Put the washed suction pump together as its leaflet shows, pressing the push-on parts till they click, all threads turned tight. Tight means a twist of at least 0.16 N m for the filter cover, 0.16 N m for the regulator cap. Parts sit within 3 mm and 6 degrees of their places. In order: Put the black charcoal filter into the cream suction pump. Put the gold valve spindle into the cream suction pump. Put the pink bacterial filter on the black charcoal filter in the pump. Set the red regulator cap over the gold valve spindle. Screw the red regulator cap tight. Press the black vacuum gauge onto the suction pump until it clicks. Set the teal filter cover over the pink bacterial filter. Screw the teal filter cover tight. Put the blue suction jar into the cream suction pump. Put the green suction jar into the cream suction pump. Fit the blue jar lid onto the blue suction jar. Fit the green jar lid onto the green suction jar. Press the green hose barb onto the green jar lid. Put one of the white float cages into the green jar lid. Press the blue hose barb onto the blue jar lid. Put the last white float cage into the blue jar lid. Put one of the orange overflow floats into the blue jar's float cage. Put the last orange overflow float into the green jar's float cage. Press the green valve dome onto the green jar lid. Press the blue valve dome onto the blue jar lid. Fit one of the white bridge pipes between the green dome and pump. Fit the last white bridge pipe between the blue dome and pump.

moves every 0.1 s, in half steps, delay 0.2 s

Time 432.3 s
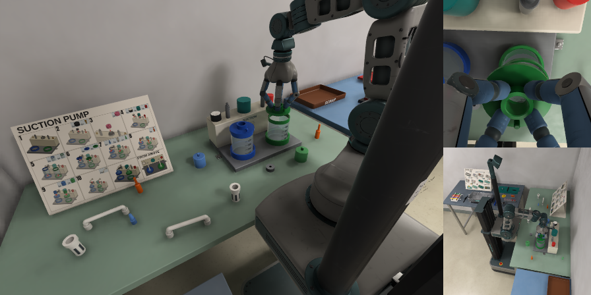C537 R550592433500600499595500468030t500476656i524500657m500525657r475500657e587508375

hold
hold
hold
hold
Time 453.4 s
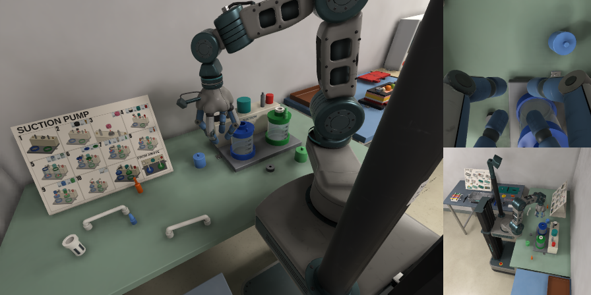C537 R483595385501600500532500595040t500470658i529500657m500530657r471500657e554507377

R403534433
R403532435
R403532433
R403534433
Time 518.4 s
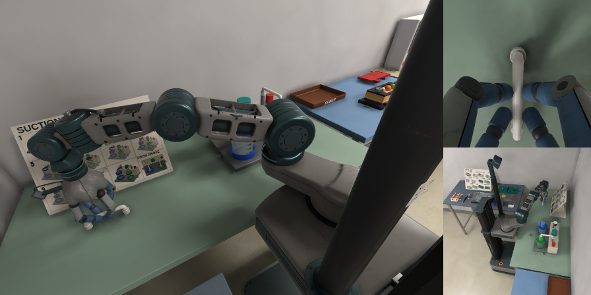C537 R400626348500600500533500595021t500482658i521500658m500522657r478500657e472554355

Rm500501500r505500500
Rt500506498i492500497m500494497r506500497
R500498500t500513495i482500492m500484492r515500491
R502484499t500517491i473500485m500475485r524500484
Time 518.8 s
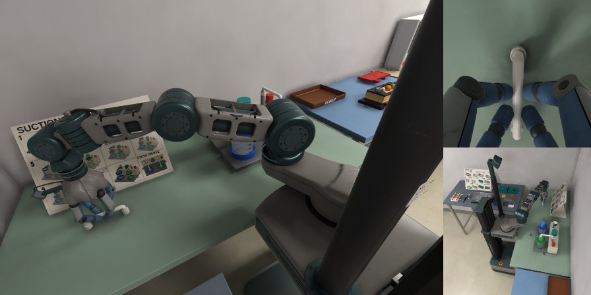C537 R400626348500600500533500595021t500481657i522500657m500521657r482500658e472554355

R506468504500498500500t500516491m500475485r524500485
R522462516500492500500
R540462531500488500500r522500487
R562454547500480500500
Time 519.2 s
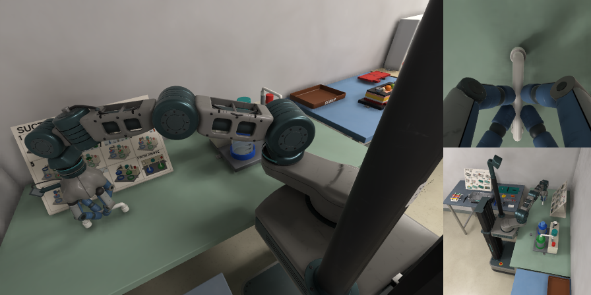C537 R401622348500600500531500595014t500485656i518500656m500518656r484500656e474551356

R577448557500472500500e577454549
R583446562500466500500
R583446563499462498500
R583448562499458498500
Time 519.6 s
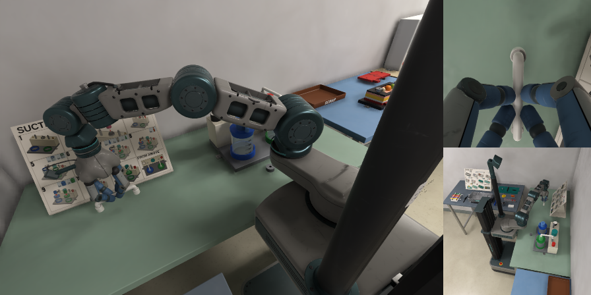C537 R415612359499600500515500599014t500485656i518500656m500518656r484500656e490540366

R582450560499456498500
R580450560499456498500
R578450561499454498500
R580452560499454498500e572468529
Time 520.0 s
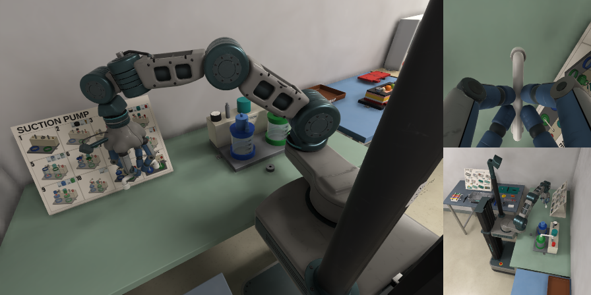C537 R433601372499600500483500599014t500485656i518500656m500518656r484500656e508530374

R580452560499454498500e574476527
R578452559499452498500e568470522
R577452557499452498500r521501488e569468520
R576452560501452497500
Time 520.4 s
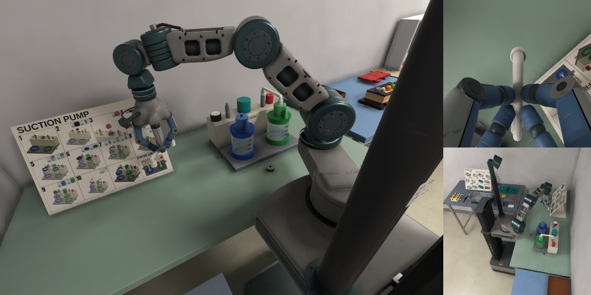C537 R450590385499600500450500587014t500485656i518500656m500518656r484500656e525522379

R578450561501452497500i475501485m499476486r521501488
R578450559499454498500
R578450559499456498500
R581448562500460500500
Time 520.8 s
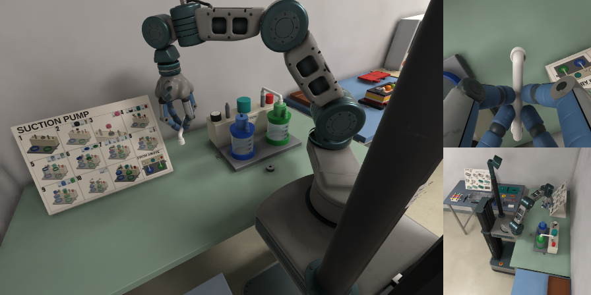C537 R470578400500600500420500560014t500485656i518500656m500518656r484500656e540516382

R585450563500468500500
R591462567499478498500
R592480571499488498500
R592504571499492498500i475501485m499476486r521501488e556502516
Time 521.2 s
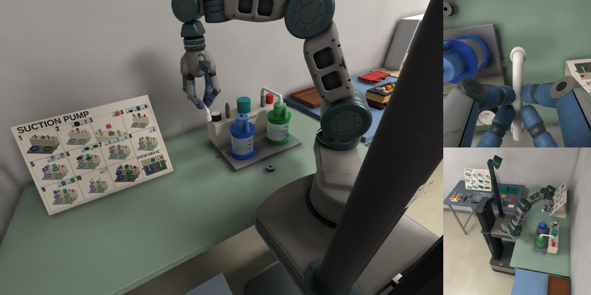C537 R488568414499600500408499539014t500485656i518500656m500518656r484500656e554512384

R583522563500492500500i475501485m499476486r521501488e551522521
R555534541500492500500i475501485m499476486r521501488
R524536517500494500500i475501485m499476486r520501488
R506524504i475501485m499476486r520501488
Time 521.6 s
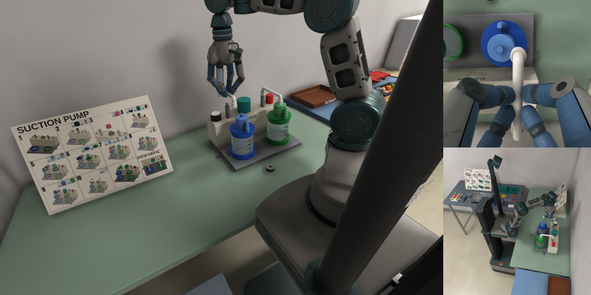C537 R505571426500600500406500533014t500485656i518500656m500518656r484500656e564515388

Ri475501485m499476486r520501489
R501500502i475501485m499476486r520502489
Ri475502485m499476486r520502489
R500502500i475502485m499476486r520502489
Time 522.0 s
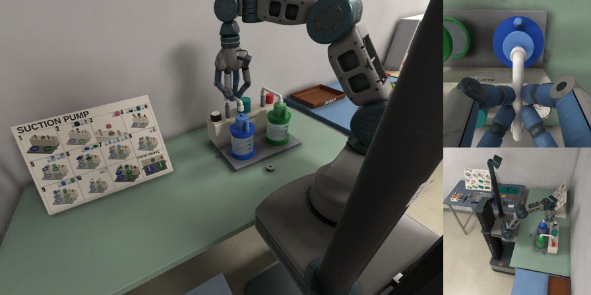C537 R506575427500600500405500531014t500485656i518500656m500518656r484500656e565518388

R501510497i475502485m499476486r520502489
R501518496i475502485m498476486r520502489
R501528496i475502485m498476486r520502489
R501534497i475502485m498476486r520502489
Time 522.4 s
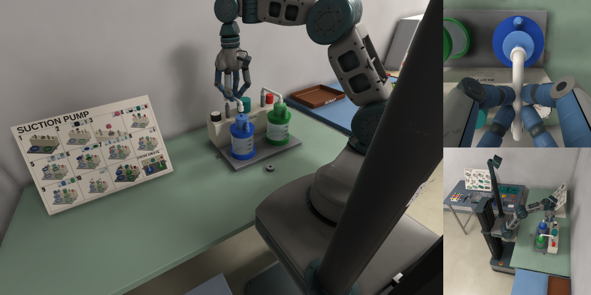C537 R506577427500600500405500531014t500485656i518500656m500518656r484500656e565520388

R500538500i475502485m498477486r520502488
R500534500i476500486r522500486
R499536503
R499530503
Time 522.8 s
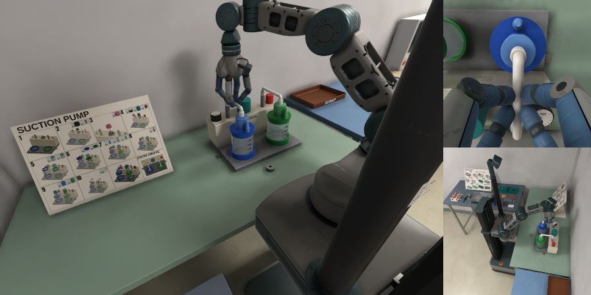C537 R506581426499600501405499532013t500485656i518500656m500517656r484500656e565526387

R499520503
R499508503
R499500503
R499492503
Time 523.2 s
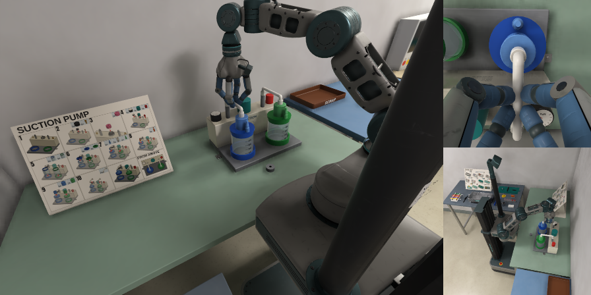C537 R506581426499600501405499531013t500485656i518500656m500517655r484500655e565525387

hold
hold
Rm500479488
R501496502t500507497i489500495m500490495r510500495
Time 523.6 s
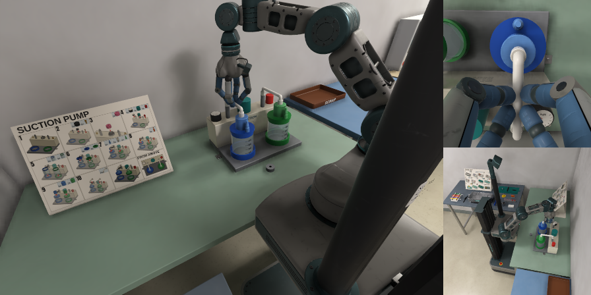C537 R506580426500600500405500531013t500485656i518500656m500517655r484500655e565524387

Rt500499500i501500500m500501500r499500500
R501498502t500498500i502500500m500502500r498500500
R501498502t500496500i504500500m500504500r496500500
R500482500t500487500i511500499m500512500r487500500
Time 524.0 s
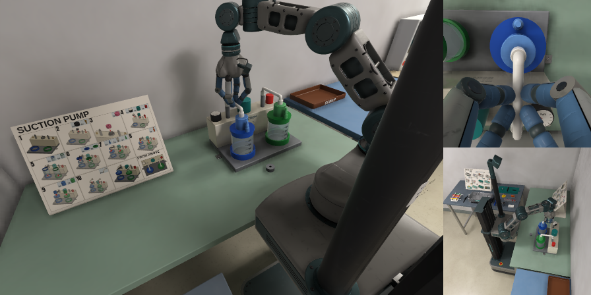C537 R506580426500600500405500531016t500483656i520500657m500518656r483500656e565524387

R499462498t500473501i527500500m500529501r472500501
R504448492t500478501i522500500m500523501r477500501
R508442485i513500501m500513501
R509440482
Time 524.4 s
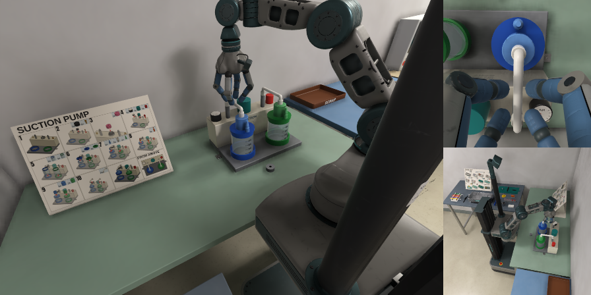C537 R506575426499600500405500532055t500463657i537500657m500537657r464500657e566517387

R509448482t500499500e495450459
R507460481e487468447
R507466475e485486448
R510460474e495498470
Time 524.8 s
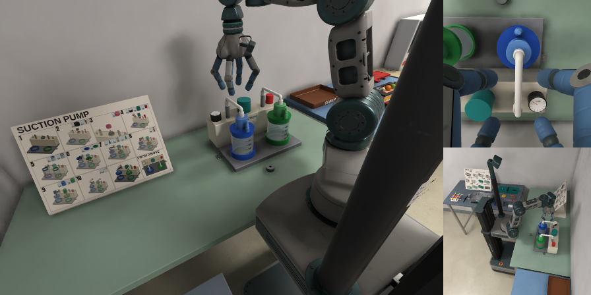C537 R509564423499600500405499532069t500456657i545500658m500544657r456500657e566506379

R511464482e502500487
R512466479
R523458453
R534454430
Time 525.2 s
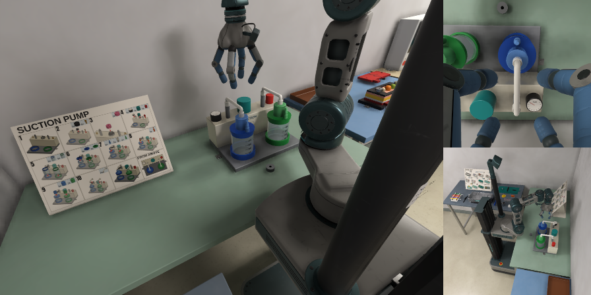C537 R511555417499600500405499531069t500456657i545500658m500544657r456500657e567506374

R537478427
R530508438
R520526458
R512528477
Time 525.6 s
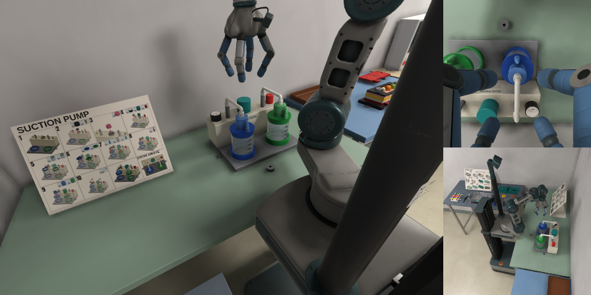C537 R517550404499600501405499532069t500456657i545500658m500544657r456500657e577508367

R503518491
R501506497
hold
hold
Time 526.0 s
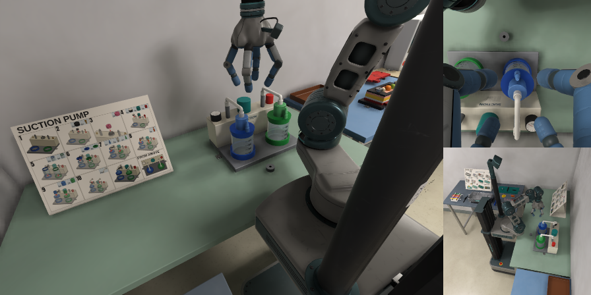C537 R520554400500600500405500531069t500456657i545500658m500544657r456500657e580509365

hold
hold
hold
hold
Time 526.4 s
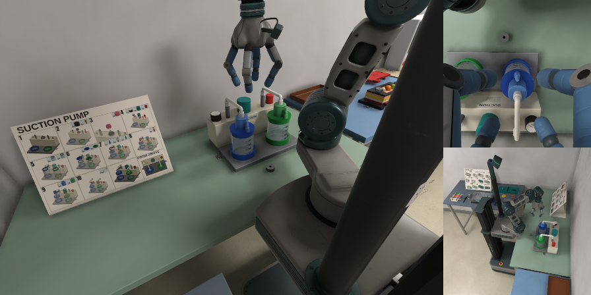C537 R520554400500600500405500531069t500456657i545500658m500544657r456500657e580509365

hold
hold
hold
hold
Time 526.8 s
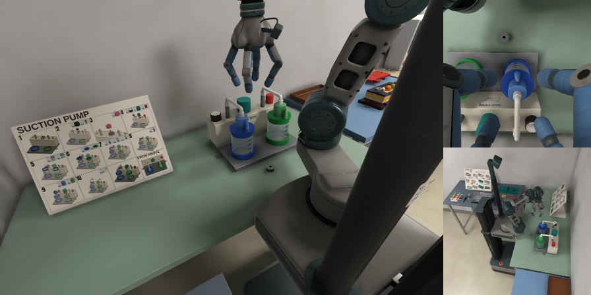C537 R520554400500600500405500531069t500456657i545500658m500544657r455500657e580509365

hold
hold
hold
hold
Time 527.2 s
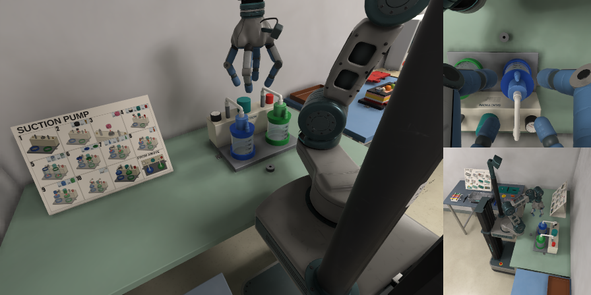C537 R520554400500600500405500531069t500456657i545500658m500544657r456500657e580509365

done
